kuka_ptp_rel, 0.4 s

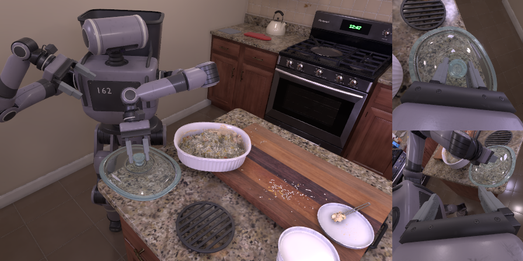R joints 84 29 -31 112 -71 89 21, 334 -47 292, 3 81 -58, 95 -21 -25, 94. L joints 122 30 -110 107 -105 79 93, 526 157 124, 62 17 -76, 28 -96 1, 42. Torso joints 321. Camera 1197 304 707, -82 5 -57, 2 100 4

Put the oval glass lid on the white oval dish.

R: PTP_REL {A1 0.03, A2 -0.13, A3 -0.16, A4 0.02, A5 -0.14, A6 -0.06, A7 0.07}
L: PTP_REL {A1 6.94, A2 1.61, A3 2.57, A4 -3.18, A5 7.75, A6 9.67, A7 0.40}
L: GRIP(32.1)
